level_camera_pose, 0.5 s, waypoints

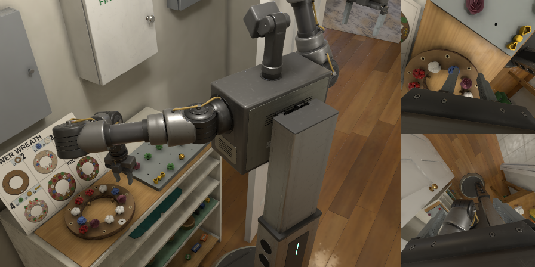R 525 545 1264, -10 99 -4, 61 3 -79, 110. L -335 1091 1101, 0 100 0, 96 0 -29, 43. Base. Camera 2031, -2 62 79, 100 3 0
R631636566490599496561503421110 L416773525500600500596500471043 B500500500

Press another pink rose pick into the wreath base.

L422777560500600500596500471043
